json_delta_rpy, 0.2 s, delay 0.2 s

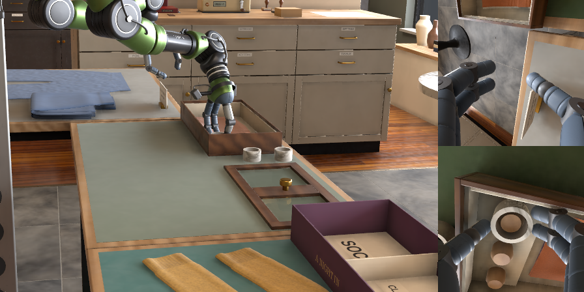R 490 -69 48, 0 0 -100, -22 98 0, 46, tips 0 -32 146, 12 31 147, -12 31 147. L 459 358 153, 56 -6 -83, -82 9 -56, 35, tips 0 27 146, 12 -26 146, -12 -26 146. Base. Camera -121 -1893 545, 31 91 -27, 95 -31 2

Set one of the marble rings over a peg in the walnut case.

{"right": {"position": {"x": 0.4, "y": -1.0, "z": 18.1}, "rotation": {"roll": 0.0, "pitch": 0.1, "yaw": 0.5}, "grip": 0.37}}
